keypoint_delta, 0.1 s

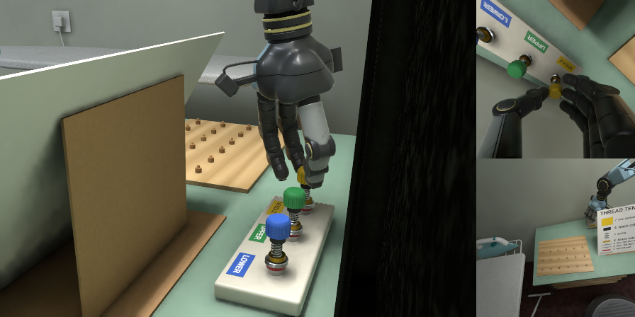R 99 222 597, 20 98 5, -25 0 97, 23, tips 0 -24 175, 30 20 177, 0 22 178, -30 20 177. Camera 1077, 1 34 94, 100 -2 0

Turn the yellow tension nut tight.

R500499510487500496515500469t500505499i500500500m500497499r500500500
